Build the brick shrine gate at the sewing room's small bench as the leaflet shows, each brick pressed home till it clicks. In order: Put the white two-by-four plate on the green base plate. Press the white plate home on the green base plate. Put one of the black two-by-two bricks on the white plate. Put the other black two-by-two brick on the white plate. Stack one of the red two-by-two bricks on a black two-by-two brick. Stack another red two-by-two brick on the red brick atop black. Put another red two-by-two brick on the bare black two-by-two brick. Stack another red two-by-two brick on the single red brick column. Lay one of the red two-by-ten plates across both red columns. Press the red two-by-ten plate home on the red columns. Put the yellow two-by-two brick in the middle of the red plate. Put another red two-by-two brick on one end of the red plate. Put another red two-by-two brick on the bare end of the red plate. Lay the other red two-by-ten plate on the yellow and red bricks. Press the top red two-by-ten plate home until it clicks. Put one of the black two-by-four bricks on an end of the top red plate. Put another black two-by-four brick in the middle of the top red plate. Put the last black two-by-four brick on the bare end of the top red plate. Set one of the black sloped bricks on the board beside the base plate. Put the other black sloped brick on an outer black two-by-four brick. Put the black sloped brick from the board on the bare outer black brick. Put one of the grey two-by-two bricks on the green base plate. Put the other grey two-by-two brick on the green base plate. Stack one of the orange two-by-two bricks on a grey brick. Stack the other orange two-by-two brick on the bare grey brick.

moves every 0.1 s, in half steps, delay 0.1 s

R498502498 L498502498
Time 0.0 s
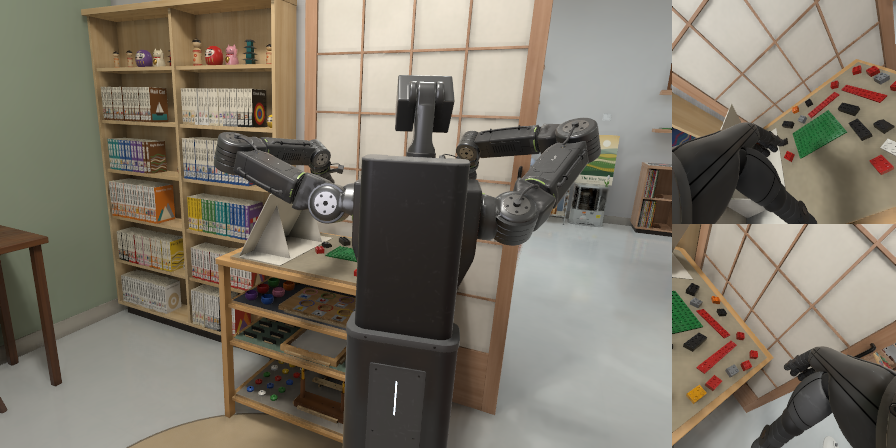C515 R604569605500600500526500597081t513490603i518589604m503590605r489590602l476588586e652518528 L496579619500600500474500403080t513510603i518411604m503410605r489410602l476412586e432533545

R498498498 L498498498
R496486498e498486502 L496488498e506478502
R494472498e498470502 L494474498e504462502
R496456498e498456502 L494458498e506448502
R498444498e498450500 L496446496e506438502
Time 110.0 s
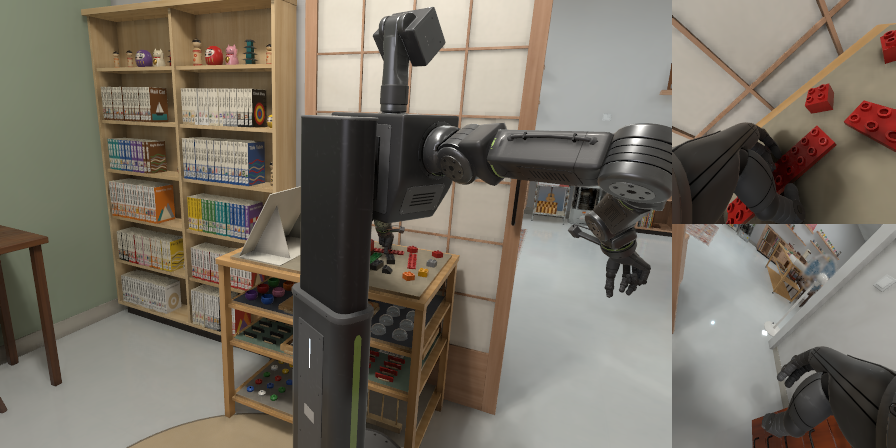C515 R663596482500600500591500541041t513512605i520566606m505566605r492533555l482533550e611519412 L559644681500600501469501405022t513485590i514437591m505463563r492466555l482467550e495562627

L498506496t501489498i502512497r500500497l501500498
L498498500t501489498i501509497m500500497l501500498
L500490500t501489498i501510497r500500498
L500480502t501489497m500500497r500500498l500500498
L498468500t501489496i502511496r500500498l500500498
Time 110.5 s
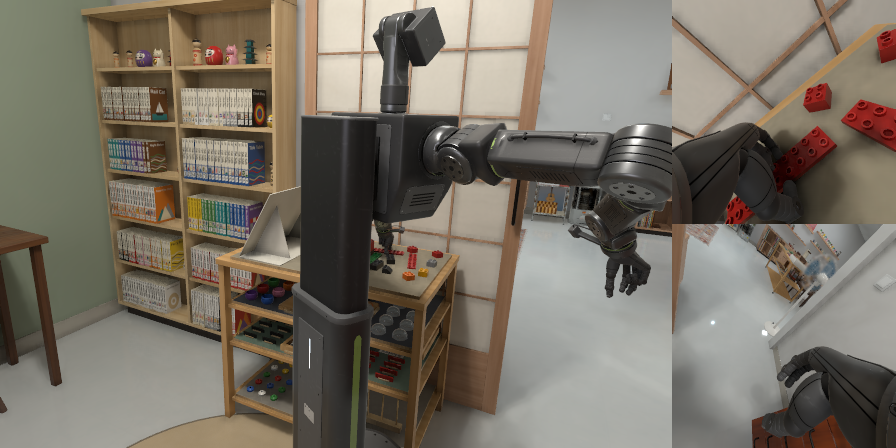C515 R663596482500600500591500541041t513512605i520566606m505566605r492533555l482533550e611519412 L559643680500600500469500405016t513481590i514442591m505463558r492466552l483467547e494561627

L492444497m500500497r500500498l500500498
L482424495500502500500
L463410490500506500500m500500498r500499498l500499498
L439412482500510500500
L412432472500512500500i502512495m500499498r500499498
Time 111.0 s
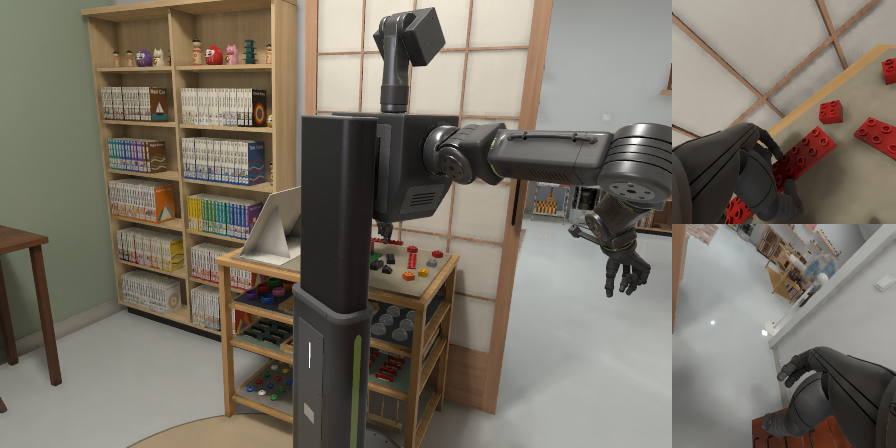C515 R663596482500600500591500541041t513512605i520566606m505566605r492533555l482533550e611519412 L555629679500600501467501405016t514481590i514441591m505463554r492466549l482466544e483549630

L396456467498514500500
L392484465498516500500
L400506468498514500500
L425522475498512500500
L453524485
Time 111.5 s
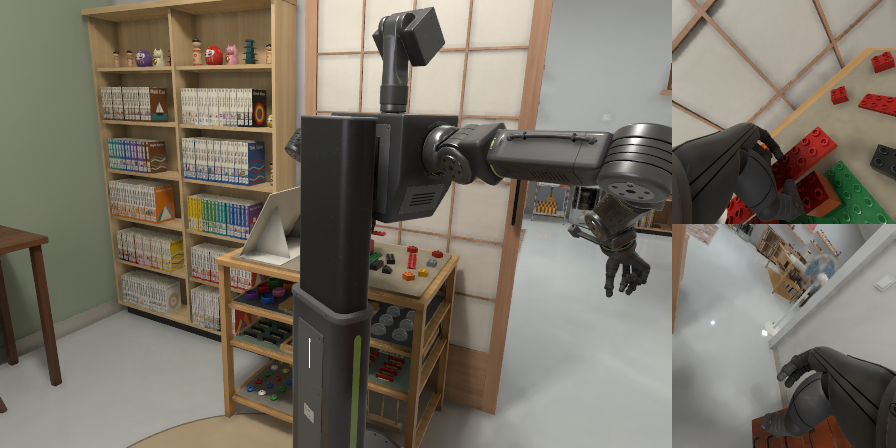C515 R662596482500600500591500541041t513512605i520566606m505566605r492534555l482533550e612519412 L534622673500600501458501409016t514481590i515441591m505462553r492465548l482466543e471530629

L476518492r499499499l500499499
hold
L496504498
hold
hold
L498506500
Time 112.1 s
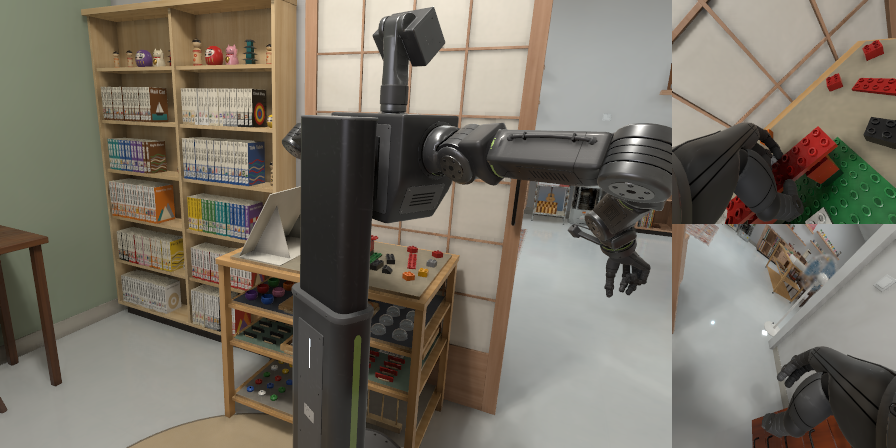C515 R662596482500600500591500541041t513512605i520566606m505566605r492533555l482533550e612519412 L530625671500600500456500410016t514481590i515441591m505462553r491465547l482465542e470530628

L498508500498498498500
L498510502
L498510500
L498510502
L498510500
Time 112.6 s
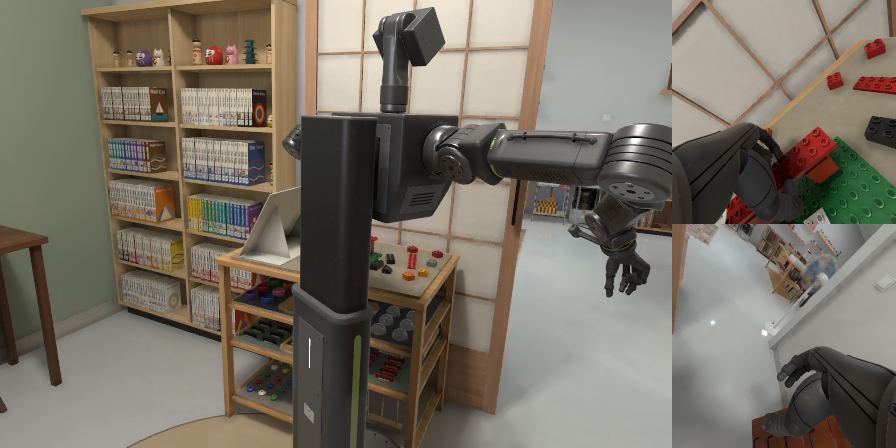C515 R662596482500600500591500541041t513512605i520566606m505566605r492533555l482533550e612519412 L530626672501600499457500410016t514481590i515441591m505462553r491465547l482465542e470531628

L500508500
L502504498
L502504500
L500504502
L496504502
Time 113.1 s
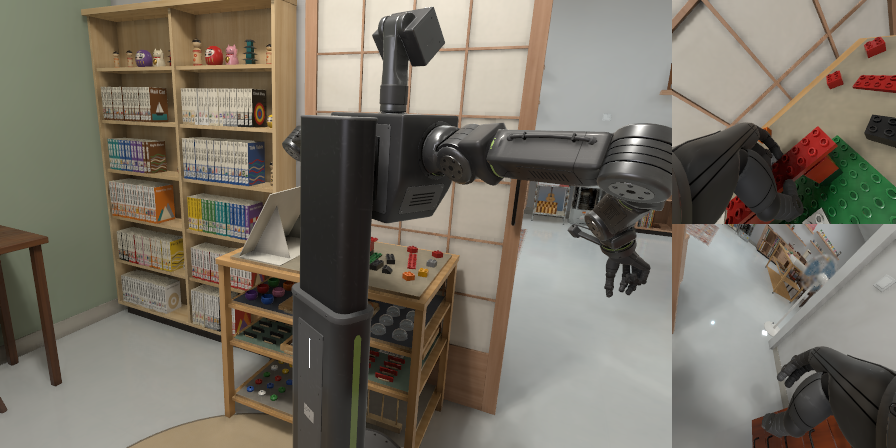C515 R662596482500600500591500541041t513512605i520566606m505566605r492533555l482533550e612519412 L530627672501600499457500410016t514481590i515441591m505462553r491465547l482465542e471532628

L494504502
L494506498
L496506496
L498506496
L500508498
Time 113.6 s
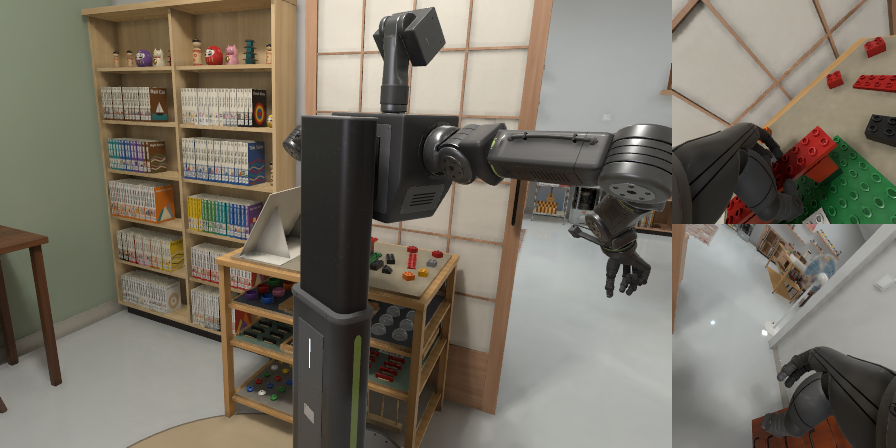C515 R663596482500600500591500541041t513512605i520566606m505566605r492533555l482533550e612519412 L530627672501600499457500410016t514481590i515441591m505462553r491465547l482465542e471531628

hold
L500510500
L498510500
L498510500
hold
